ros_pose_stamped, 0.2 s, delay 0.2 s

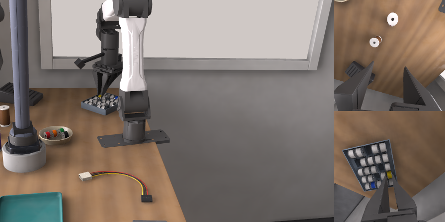R 343 -274 837, 2 0 -100, 79 62 1, 14. L 258 88 921, 2 -1 -100, -3 100 -1, 75. Camera -983 59 1367, 84 -37 -40, -37 -93 7
right_pose: {position: {x: 0.3429, y: -0.2739, z: 0.8369}, orientation: {x: 0.436, y: 0.900, z: 0.004, w: 0.007}}
right_gripper: {position: 0.0137}
left_pose: {position: {x: 0.2584, y: 0.0876, z: 0.9212}, orientation: {x: -0.017, y: 1.000, z: -0.005, w: 0.011}}
left_gripper: {position: 0.0750}

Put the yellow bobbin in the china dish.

right_pose: {position: {x: 0.3428, y: -0.2736, z: 0.8311}, orientation: {x: 0.437, y: 0.900, z: 0.005, w: 0.006}}
left_pose: {position: {x: 0.2584, y: 0.0877, z: 0.9212}, orientation: {x: -0.017, y: 1.000, z: -0.005, w: 0.010}}
